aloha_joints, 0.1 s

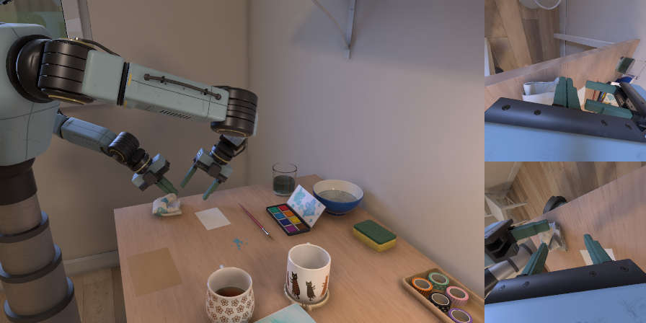R joints 65 48 -96 76 118 -71 -19, 395 -247 54, -36 48 -80, 45 -66 -60, 70. L joints 51 3 -95 85 -154 48 -52, 382 -174 35, 35 -53 -77, 38 -68 63, 1. Torso joints 319. Camera -465 -789 577, 84 37 -39, 41 -91 0
[0.892, 0.048, -1.662, 1.475, -2.683, 0.845, -0.900, 0.01, 1.129, 0.844, -1.671, 1.331, 2.055, -1.239, -0.338, 0.64, 0.319]

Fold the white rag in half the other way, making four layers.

[0.897, 0.076, -1.614, 1.440, -2.477, 0.752, -0.936, 0.00, 1.129, 0.843, -1.671, 1.330, 2.056, -1.240, -0.339, 0.64, 0.319]
